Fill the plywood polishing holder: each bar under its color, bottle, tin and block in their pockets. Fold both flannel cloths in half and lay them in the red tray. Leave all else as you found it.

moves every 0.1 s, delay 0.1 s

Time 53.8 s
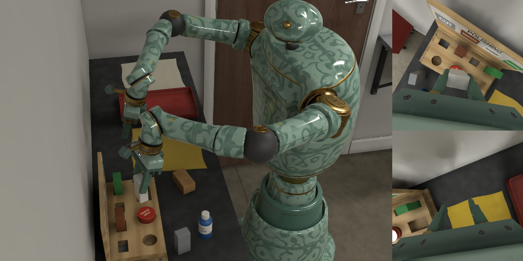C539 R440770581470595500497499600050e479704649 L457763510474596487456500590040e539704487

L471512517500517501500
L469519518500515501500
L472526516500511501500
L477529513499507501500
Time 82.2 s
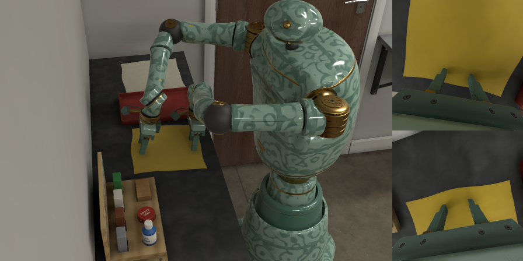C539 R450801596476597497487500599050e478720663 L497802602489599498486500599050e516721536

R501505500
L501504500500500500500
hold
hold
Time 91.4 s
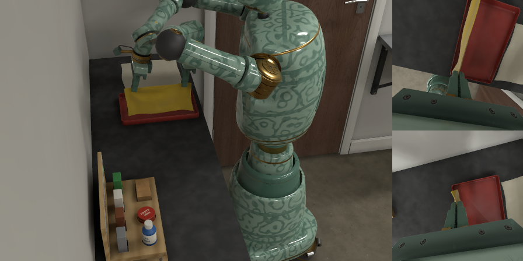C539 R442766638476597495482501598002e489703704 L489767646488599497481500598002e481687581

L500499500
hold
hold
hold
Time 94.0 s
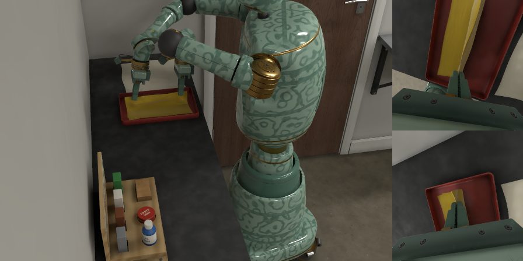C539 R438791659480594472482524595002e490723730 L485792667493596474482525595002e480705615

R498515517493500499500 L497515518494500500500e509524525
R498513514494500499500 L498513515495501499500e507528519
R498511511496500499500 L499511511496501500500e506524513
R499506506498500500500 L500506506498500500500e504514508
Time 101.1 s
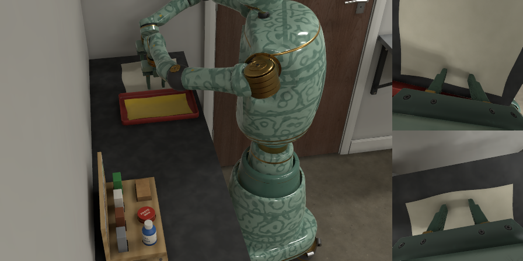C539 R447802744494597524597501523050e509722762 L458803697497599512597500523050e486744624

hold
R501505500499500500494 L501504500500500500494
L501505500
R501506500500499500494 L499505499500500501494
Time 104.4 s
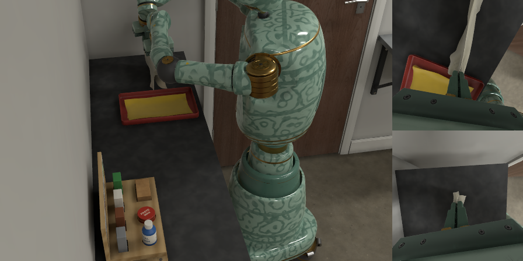C539 R445773734490597523593501538002e510707760 L463774690495599512593501538002e478729613

R489490475500481500500 L517492490499481499500
R489492474500481501500 L516494492500481499500
R490494473500480500500 L514496493500481500500
R491496472500480500500 L514497494500481500500
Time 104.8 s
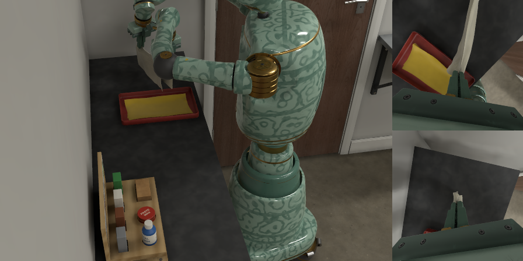C539 R440769723484597519578500562002e506704755 L470770686492599510578500563002e476722608

R492497472500481500500 L514498495500481499500
R493498471500481500500 L513498495500481499500
R494498470500481500500 L511498496500482500500
R495498470500481500500 L510498497500482500500
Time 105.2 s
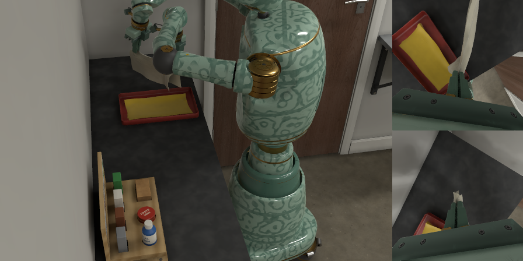C539 R437768711480597514557500582002e502703749 L476769684490599507557500582002e476716607

R496498470499481500500 L510498498500481500500
R497498469499481500500 L509498498500481500500
R498498469500482501500 L507498498500481500500
R499499468500482500500 L506498499501481500500
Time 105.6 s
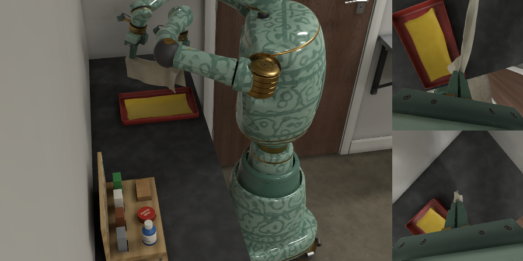C539 R435767697477597507531500595002e498703743 L480768683488599503531500595002e477710609

R500499468500481500500 L505498499500482500500
R501498469500481500500 L504498499500482500500
R502497470499482500500 L503498499500482500500
R503498472499484500500 L502498499500483500500
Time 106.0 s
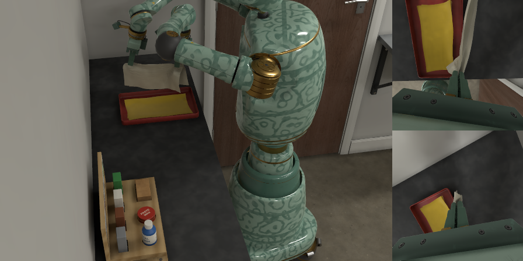C539 R435766683475597501503500600002e495703736 L482767682488599500503500600002e479704611

R503499478500488500500 L501498499500487500500e502496503
R502499486500491500500 L501499500501492500500
R501499493 L501499500
L500499500500499500500
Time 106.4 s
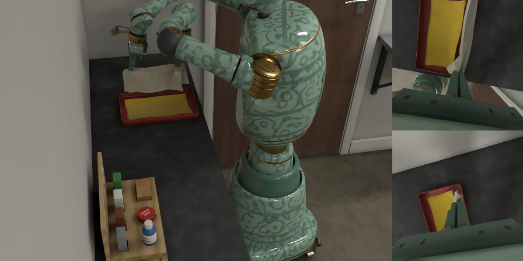C539 R436766674476597496483500599002e493703732 L482767682488599498483500599002e479702612

hold
L501500500
hold
hold
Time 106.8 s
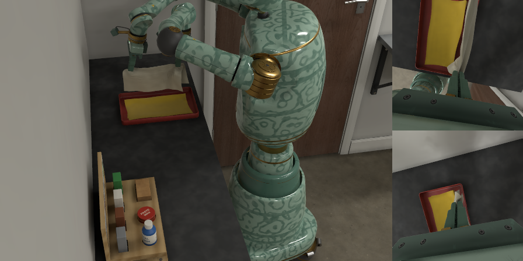C539 R436766673476597495482500598002e493704732 L482767682488599498483500598002e480702612

hold
hold
hold
hold
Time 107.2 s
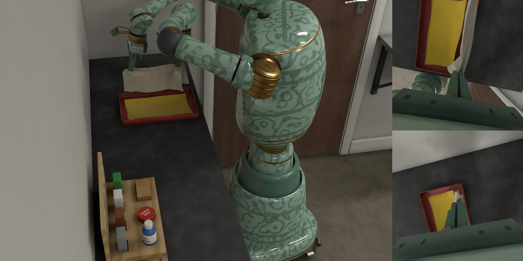C539 R436766673476597495482500598002e493704732 L482767682488599498483500598002e480702612

hold
hold
hold
hold
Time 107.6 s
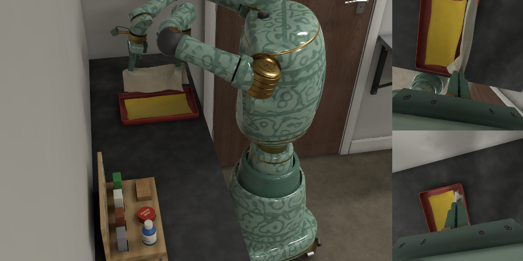C539 R436766673476597495483500598002e493704732 L482767682488599498483500598002e480702612

hold
hold
R501505496501499501500 L501505496501500501500
R502512492502499501500 L502512492502500501500
R503518487504500501500 L503518487504500500500
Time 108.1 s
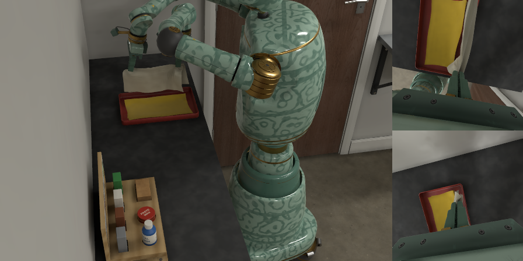C539 R436767673475597496482500598002e493704731 L482768682488599498483499599002e479702611

R504521483505500501500e492511481 L503521483505500500500
R504522480506500501500 L504522480506500501500
R504521479507500501500 L505522479507500501500
R504520478507500502500 L505521479507500501500
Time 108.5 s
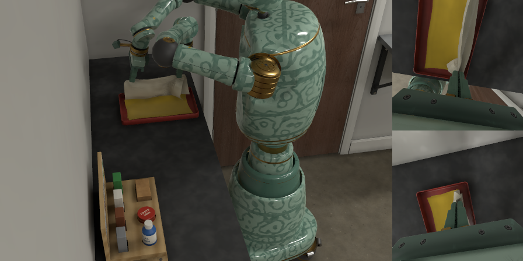C539 R437776666475597503482493598002e490708723 L483777675487599506483492598002e476708602

R504520478507500502500 L504521479507500501500
R504519480507500502500 L504520480507500501500
R504517480507500501500 L504518480506500501500e498522471
R504516481506500501500 L504517481506500501500
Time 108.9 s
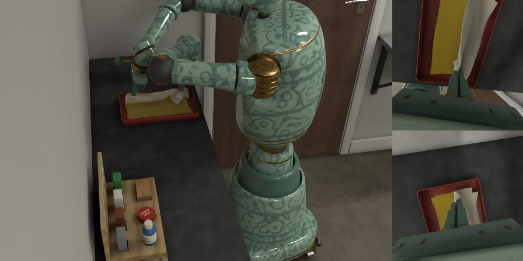C539 R439785657472595513483482597002e488712709 L485786666485597517483481597002e473716589

R504516481506499502500 L504516482506500501500
R504516482506499502500 L505516482506500501500
R504515482506500501500 L504516482506500501500
R503512485505500501500 L503513485505500501500
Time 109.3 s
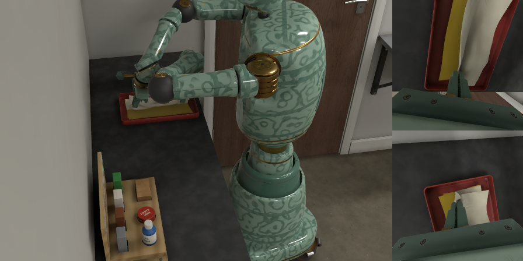C539 R440793649471593522483472594002e488716696 L487793658483595525484472595002e474725576

R503509488504500501500 L503510488504500501500
R502505494 L502505494
L501501498501500500500
hold
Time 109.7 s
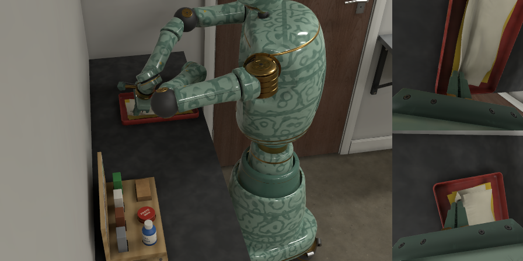C539 R441797643470591528483466593002e490720687 L488798652482593531484466593002e476731568

hold
R500499500500500500514 L501500500500500500514
hold
hold
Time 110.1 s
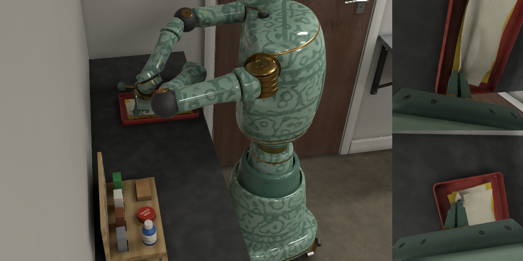C539 R441797643470591528483466593014e490720687 L488798652482593531484466593016e476731567

R501500500
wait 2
R501497494 L501497495
R502492489 L502492490
R503484488 L502484488
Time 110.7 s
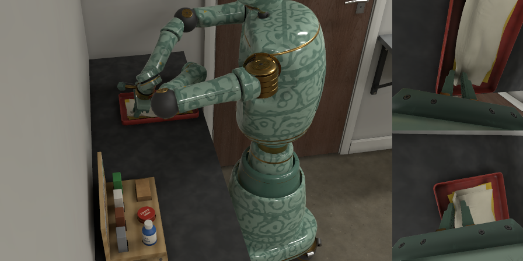C539 R441797643470591528483467593016e490720686 L488798652482593531484466593016e476731566

R502476490 L502477490
R501468494498499500500 L502469494497499499500
R501463496495499499534 L501463496494499499534
R501463497490498497500 L501463497489499498500
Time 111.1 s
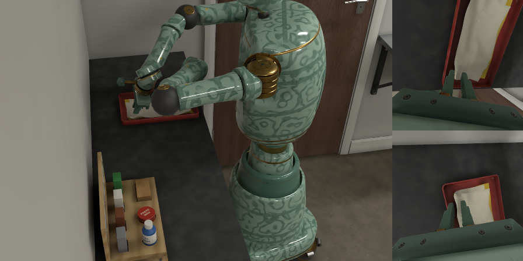C539 R442787638470592526483468593016e491714684 L489788647482594530483467593016e477722563

R502466496485496496500e495485532 L501464496485498497500
R501467496484496495500e496491534 L501466497483498496500
R501469497485497496500 L501469497484498496500
R501476497489497497500 L501475497488498497500
